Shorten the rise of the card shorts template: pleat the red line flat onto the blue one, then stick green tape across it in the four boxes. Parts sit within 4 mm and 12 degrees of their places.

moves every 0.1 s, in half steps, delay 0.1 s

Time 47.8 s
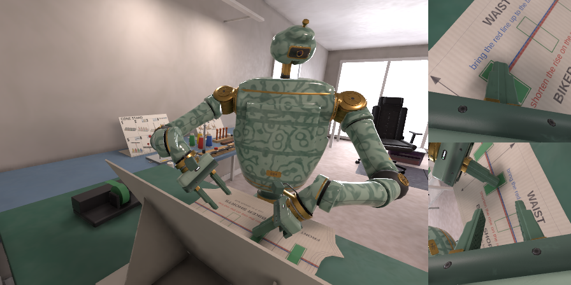C514 R513573382569571488435553445045e455545459 L537595378432571520526498597000e639561397

R417452513505536486500 L500514500
R411458516505536488500 L502510502
R406468522505536490500e475484571 L505494510e504504504
R404474528505536492500 L507474520e508502501
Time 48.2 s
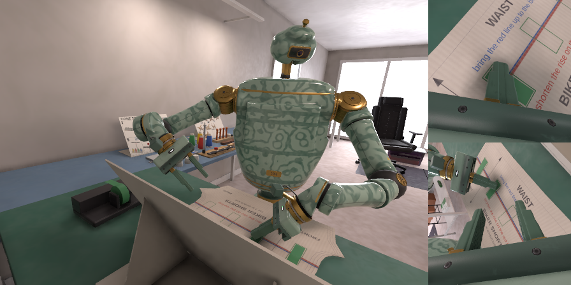C514 R494560385570565469429562467045e449541472 L536596377432570519526499597000e639561397

R401482536504536494500 L506456538
R401490542504536496500 L508452557
R401498546504534496500 L511456577
R401506548504534498500 L511460583
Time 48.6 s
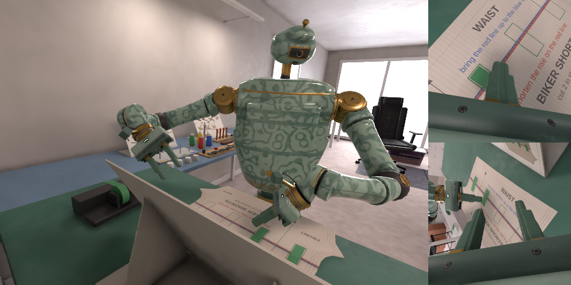C514 R473556392562563454425566488045e444536489 L538589384432571519526499597000e642562397

R404512552504532500500e495452578 L506476557
R408516554504530502500e505474571 L503490522
R410520554504528502500e514506557
R408524558504530502500
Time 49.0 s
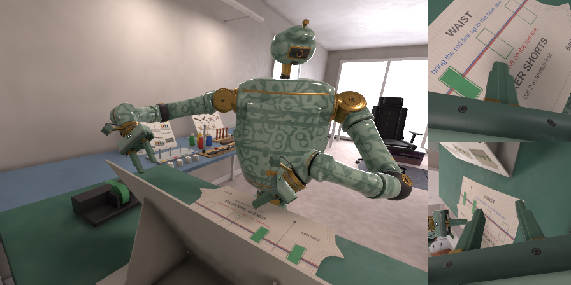C514 R453558403550564442425566507045e443527505 L539584395432571519525499597000e645562399

R408528564506530504500
R409528568506530506500
R411530570503530508500
R413532572503528508500
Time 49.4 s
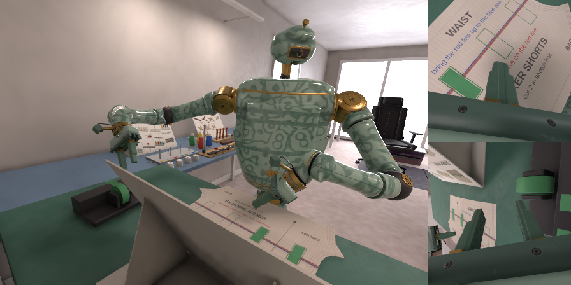C514 R434563416535567434427564525045e448533516 L539584395432571519526499597000e644562398

R419534569503526508500
R428536563503524508500
R445544550504520506500
R459552537504514506500
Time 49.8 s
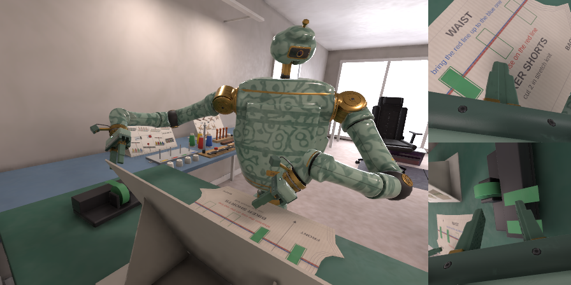C514 R419568429521569430429560538045e454537523 L539584395432571519526499597000e644562398

R479540521502508504500
R493516510
hold
hold
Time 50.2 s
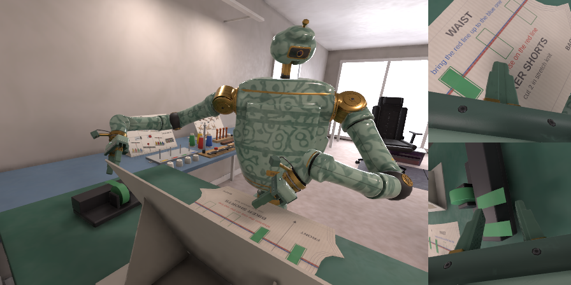C514 R411577435512570430431557545045e456540525 L539584395432571519526499597000e644562398

R500500500
hold
hold
L500500500
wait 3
Re509528489
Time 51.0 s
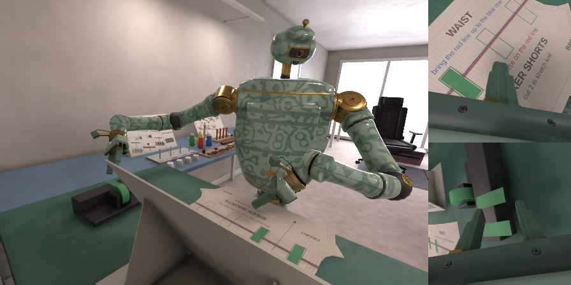C514 R411577435512571430431556545045e456540525 L539584395432571519526499597000e644562398

Re518556473
Re523568461
R500498500e523564455
Re521560449 L500500502
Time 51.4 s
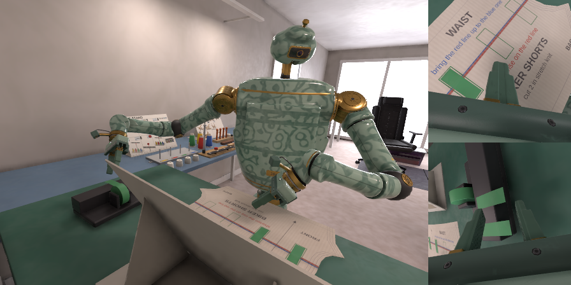C514 R411577436512570430431557545045e459549521 L539584395432571519526499597000e644562398

Re522554445
R500500500e520546443
Re518540441
Re516536439
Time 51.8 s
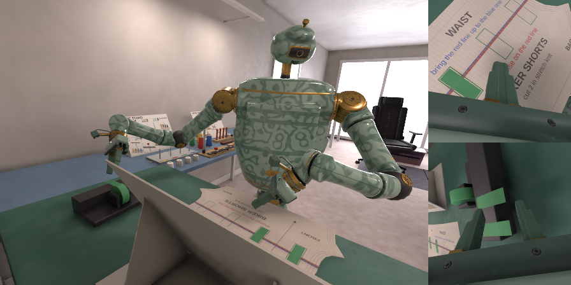C514 R411577435512570430431557545045e464561510 L539584395432571519526499597000e644562399

Re514530439
Re511518455
hold
hold
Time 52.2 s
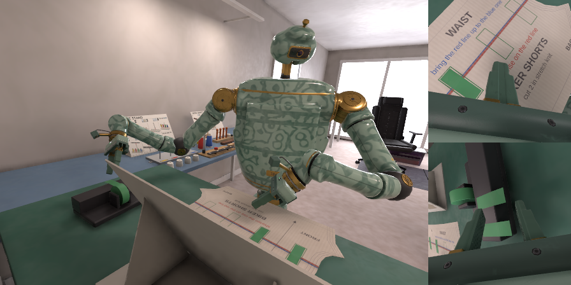C514 R412577435513570430431557545045e467567498 L539584395432571519526499597000e644562398

hold
hold
R497506484502500500500
R496516468e493496489
R498520462502500500500e493496491
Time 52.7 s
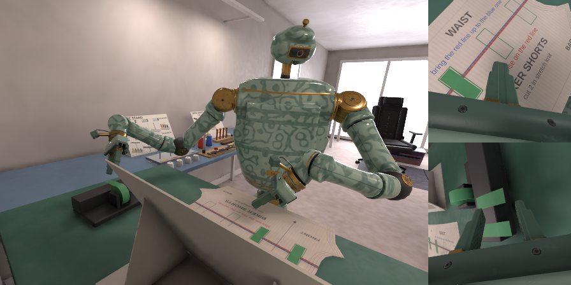C514 R411577434513571430431557545045e466567497 L539584395432571519526499597000e644562399

R504522466e496498496
R512522473500500500500e504502500
R515524479e508506507
R513516489e505504508
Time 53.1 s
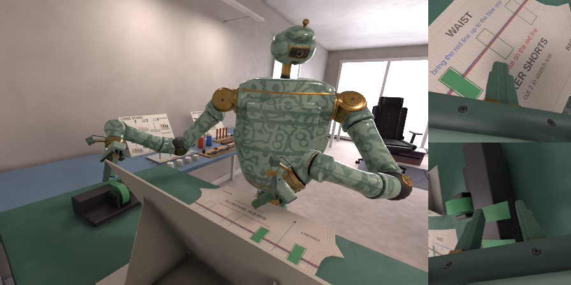C514 R412582427513572431431556546045e466566496 L539584395432571519526499597000e644562399

R508504495e499500510
R504494500500500500500e495494510
R500488502e491492509
R500486500e491490509
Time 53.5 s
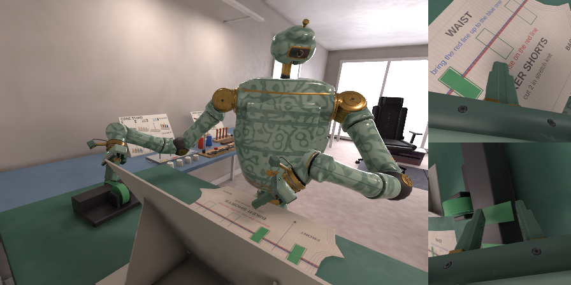C514 R414584425513572431431556546045e466566498 L539584395432571519526499597000e644562399

R502486500e491490511
R502486500e493490512
R502486500e493492510
R500488500e493492510
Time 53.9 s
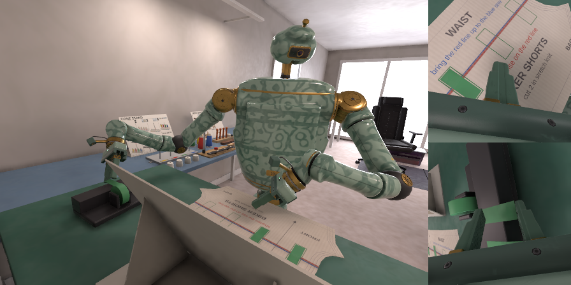C514 R414581425513572431431556546045e464564500 L539584395432571519526499597000e644562399

R498494502500500500478e491492509
R494500506
R494502506
R498504502500500498477
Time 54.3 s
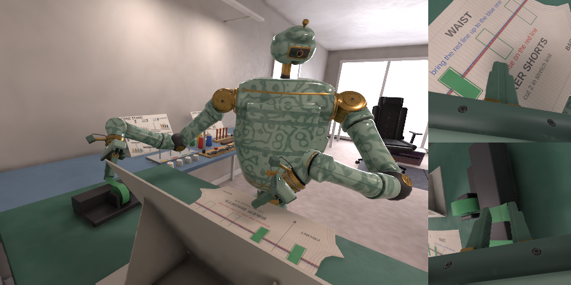C514 R413580426513572431431556546023e463563502 L539584395432571519526499597000e644562398

R500500502
hold
hold
R502496500
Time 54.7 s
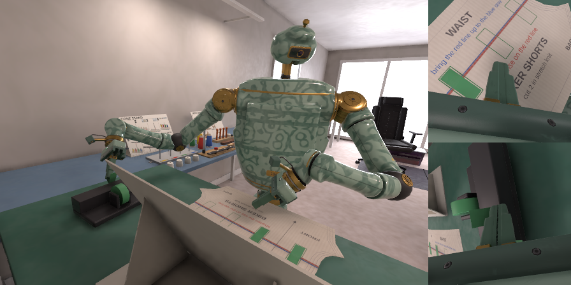C514 R413580426513571431431557545000e463562502 L539584395432571519526499597000e644562399

R508484497
R514468493
R521454489
R529452490500498500500
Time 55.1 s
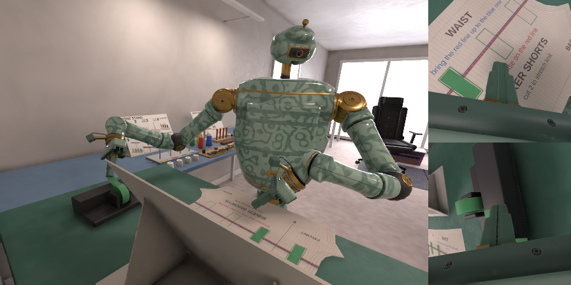C514 R413578425513571431432557546000e462562502 L539584395432571519526499597000e644562398

R537452488500494500500
R547458487500488500500
R559468484500482502500e498498496
R571482483500476502500e504504496
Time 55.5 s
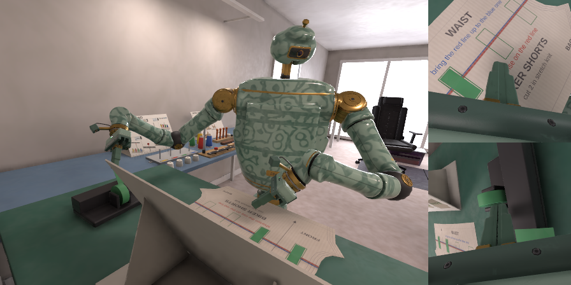C514 R421567422515572432429556543000e461560503 L539584395432571519526499597000e644562398

R579494483498468502500e504504498
R583502481500464502500e502504498
R585506482500462502500
R585506482500462502500
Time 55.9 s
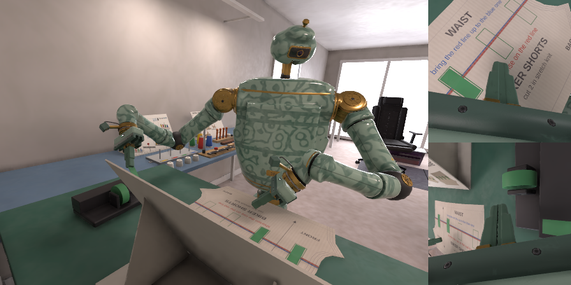C514 R437565419528572437421555528000e461561502 L539584395432571519526499597000e644562399

R585504482498462502500
R585504484498462502500e499502484
R585506484500462502500e499502480
R585506484500462502500e497500478
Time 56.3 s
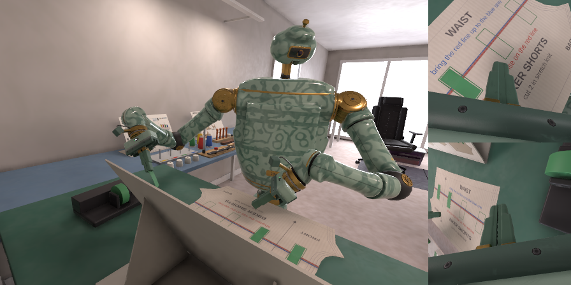C514 R455567414542573446415553505000e461561501 L539584395432571519526499597000e644562399

R585504484500462502500e496500474
R585506484498462502500
R583506483498464502500
R581504483498464504500
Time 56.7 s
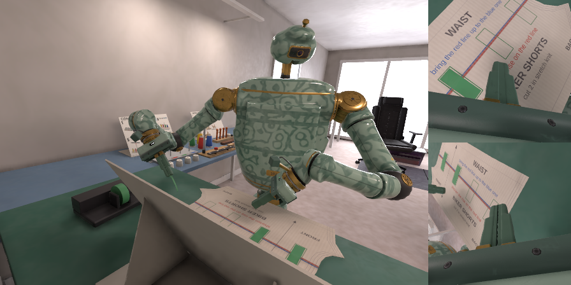C514 R472568411554574459416551482000e460561495 L539584395432571519526499597000e644562399

R581504483500464504500
R581506483500462502500e501500448
R583506483500462502500e506504442
R581504483498464502500e508502440
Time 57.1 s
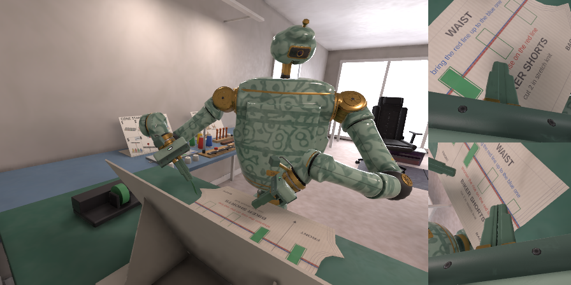C514 R490569407561575474423549460000e459560486 L539584395432571519526499597000e644562399

R579504483498464502500e510500439
R577508485500466502500 L500498500
R575512485500470502500
R569518484498476502500
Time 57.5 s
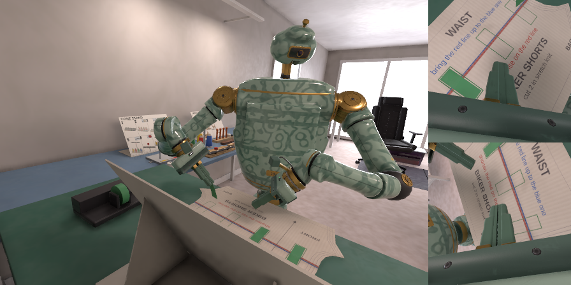C514 R506571404564576491435548441000e461560473 L539584395432571519526499597000e644562399

R561524486498484502500
R553530485500492500500
R547536487e535526484
R537530490
